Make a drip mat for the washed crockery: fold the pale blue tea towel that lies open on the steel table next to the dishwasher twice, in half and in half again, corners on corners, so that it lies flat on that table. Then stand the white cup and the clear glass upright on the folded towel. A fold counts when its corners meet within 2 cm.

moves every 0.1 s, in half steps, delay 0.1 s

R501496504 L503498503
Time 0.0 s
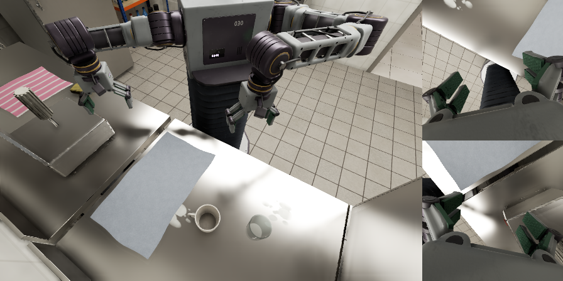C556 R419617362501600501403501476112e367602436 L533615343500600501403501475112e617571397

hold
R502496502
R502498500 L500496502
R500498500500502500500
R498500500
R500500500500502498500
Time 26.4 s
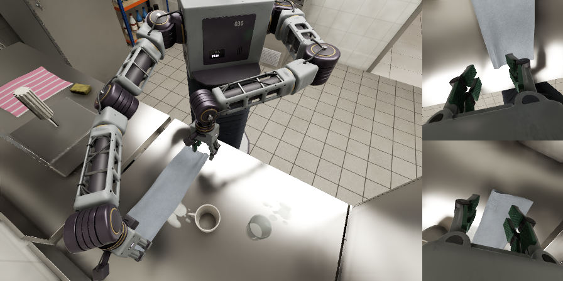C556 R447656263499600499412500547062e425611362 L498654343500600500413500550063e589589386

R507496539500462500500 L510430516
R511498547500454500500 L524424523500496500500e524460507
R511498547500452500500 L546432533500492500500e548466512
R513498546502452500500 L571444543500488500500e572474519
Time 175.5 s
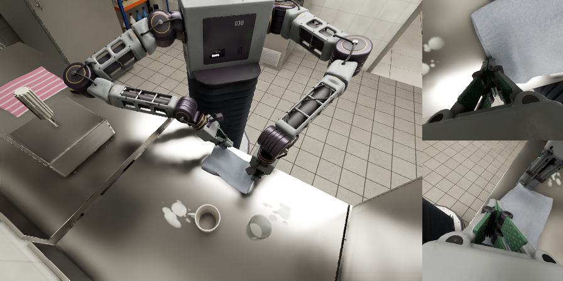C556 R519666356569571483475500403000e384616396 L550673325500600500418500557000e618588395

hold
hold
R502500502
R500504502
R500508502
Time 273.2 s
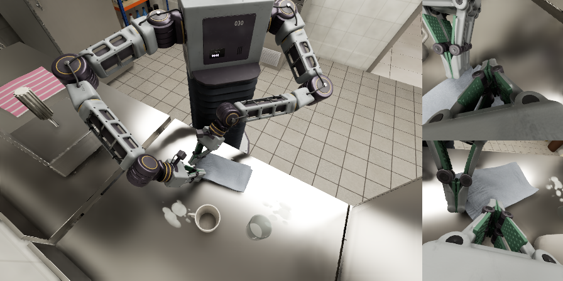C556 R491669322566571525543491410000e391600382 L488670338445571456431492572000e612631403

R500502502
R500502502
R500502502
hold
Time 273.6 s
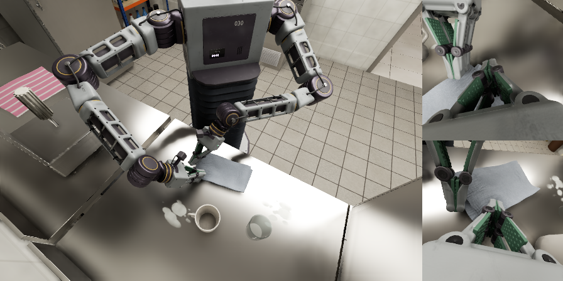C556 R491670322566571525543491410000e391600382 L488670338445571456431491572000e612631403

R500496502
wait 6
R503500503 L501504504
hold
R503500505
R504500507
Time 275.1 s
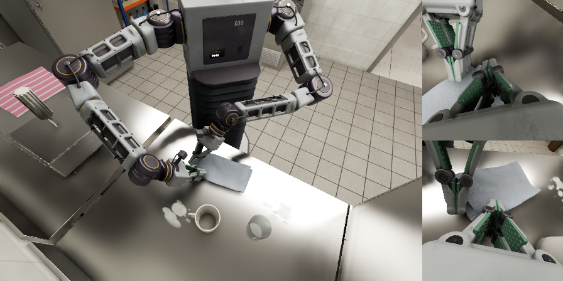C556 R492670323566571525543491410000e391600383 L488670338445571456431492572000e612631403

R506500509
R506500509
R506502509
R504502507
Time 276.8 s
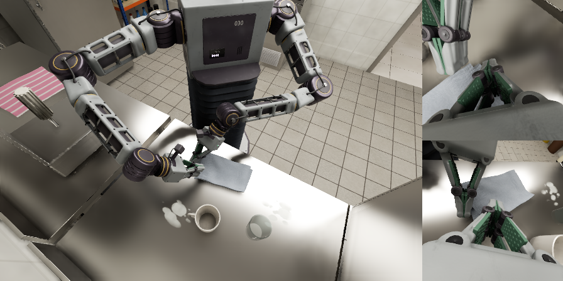C556 R490662324566570526544492410000e389598384 L488670338445571456431492572000e612631403

hold
L503494503
R500496502 L503484505502500500500
R501492504 L506472509
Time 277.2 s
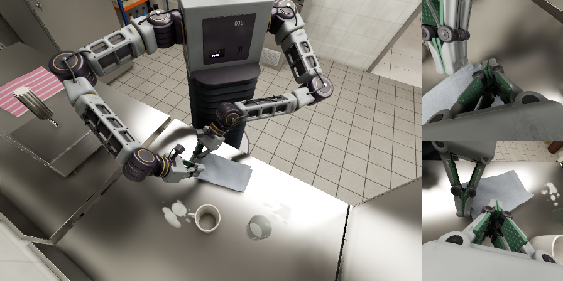C556 R490662324566570526544492410000e389598384 L488669339446571456431491572000e612631403

R503490503498500500500 L512468518500498498500
R503492505 L523476530497490497500
R506494509 L534488540495484495500
R514498517 L539498545492482494500
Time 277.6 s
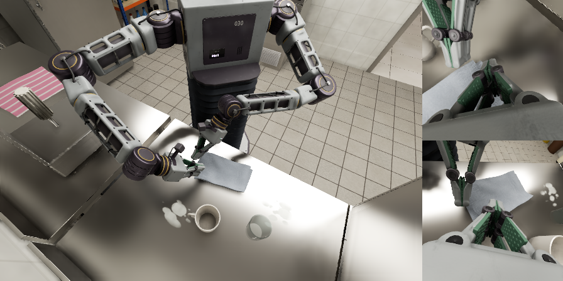C556 R490661324566570526544491411000e389598385 L491664343449572453427493568000e614630403

R520502526500502502500 L539500545492482494500
R524506532 L531508538495486497500
R524508532 L523512530498492498500e518506514
R521512528 L517514521
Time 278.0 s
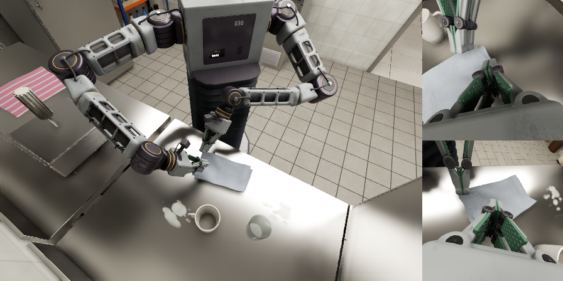C556 R495662329566571525543492410000e388598385 L498666351457571444420499560000e619633408

R515514521 L511512512
R509514514 L504506507
R506510509 L503500503
R504504507
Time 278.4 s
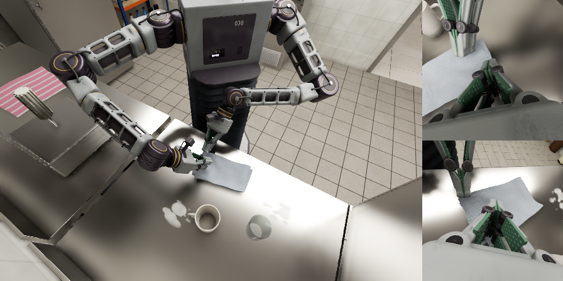C556 R497666333566571525543492410000e388599385 L500668353458571444420499559000e622634410

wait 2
R500496502
L500498502
R500500502 L500500502498500498500
R500504502498500498500 L502502502
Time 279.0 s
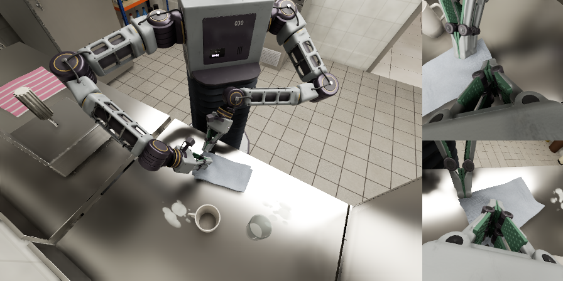C556 R497666333566571525543492410000e388599385 L500668353458571444420499559000e622634410

R500506502e505500495 L502502502
R502504502e506498492 L502502502498498500500
hold
hold
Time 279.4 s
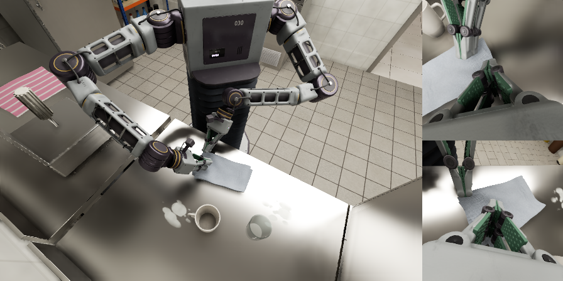C556 R497668333566570525543491410000e388599385 L500669353459571443419500559000e622634410

L500496502
R500496502
hold
R500498502
R500502502
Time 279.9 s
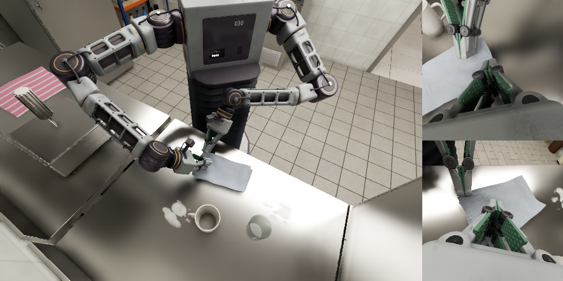C556 R497668333567570525543491410000e388599385 L500669353459571442419501559000e621634410

hold
R503502503
R503502503
R501504504
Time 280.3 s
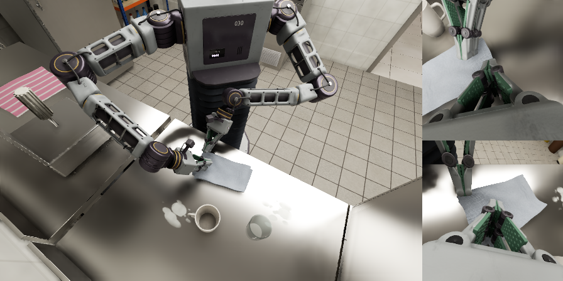C556 R497669333567570525543491410000e388599385 L500669353459571442419501559000e621634410

R500504502
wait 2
R500504502
L502500502
hold
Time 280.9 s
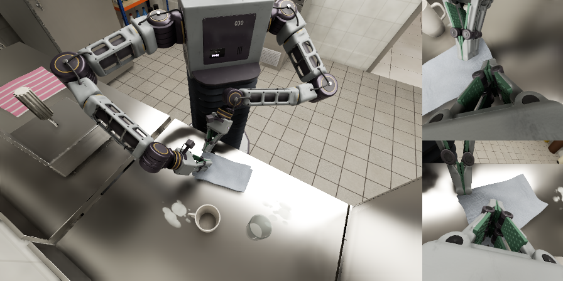C556 R497670333567570525543491410000e388600385 L500669353459571442419501559000e621634410

R501502504 L500502502
hold
L500500502
L502500502
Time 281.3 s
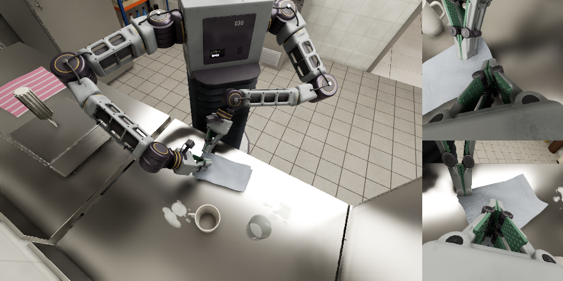C556 R497670333567570525543491410000e388600385 L500670353459571442419501559000e621635410

L503502503
L500498502
hold
hold
hold
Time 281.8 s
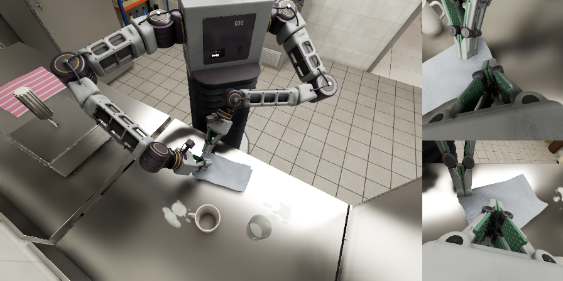C556 R497670333567570525543490410000e388600385 L500670353459571442419501559000e621635410

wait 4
L500498498
L499498494
L498498492
L497498495
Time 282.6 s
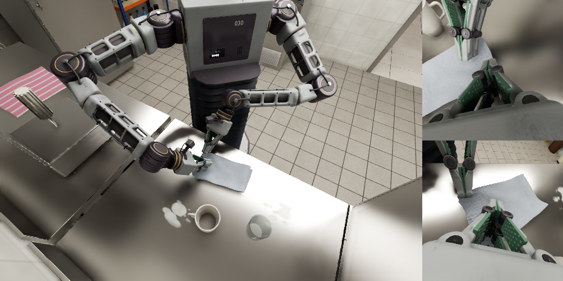C556 R497670333567570524543490410000e388600385 L500670352459571443419501559000e621635410

L497498495
L499498494
L499498494
L499498494
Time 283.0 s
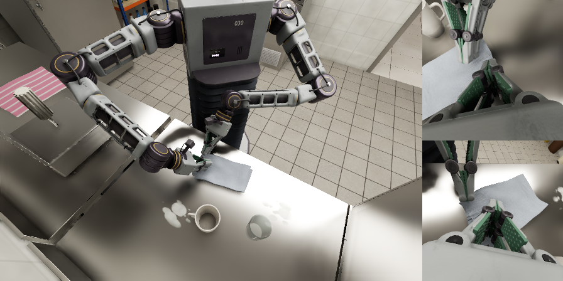C556 R497670333567570524543490410000e388600385 L499670351459571443419501559000e620635409

L497498495
L499498496
L500498498
hold
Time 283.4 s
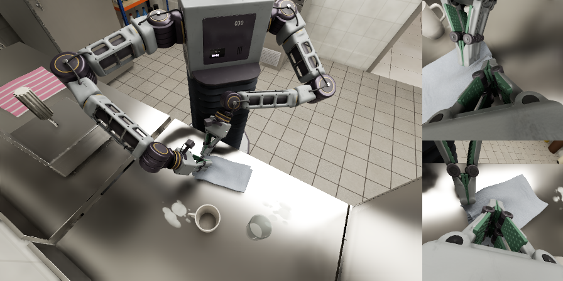C556 R497670333567570524543490410000e388600385 L499670349459571443419500559000e619635409

hold
R500494502
R500490502
R500484502500498500500
R498476502502500500500
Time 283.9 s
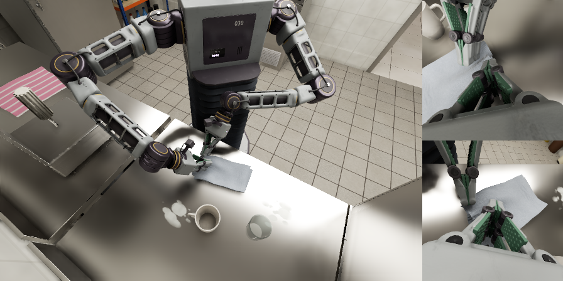C556 R497669333567571525543491410000e388600385 L499670349459571443419500559000e619635409

R491476504502508500500
R486480509502516500500
R476486514503526497500
R471490517505532495500
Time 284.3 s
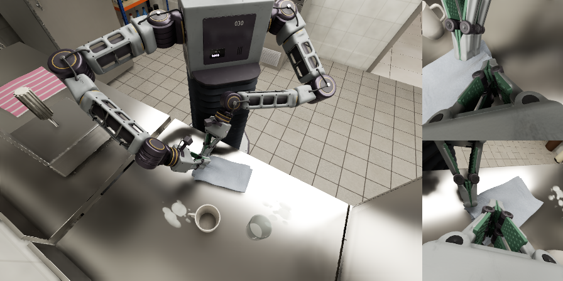C556 R495665334568570522538492408000e385598388 L499670349459571443419500559000e619635409

R468496520505536495500
R470498521505536495500
R473500525505534495500
R475504526503530495500
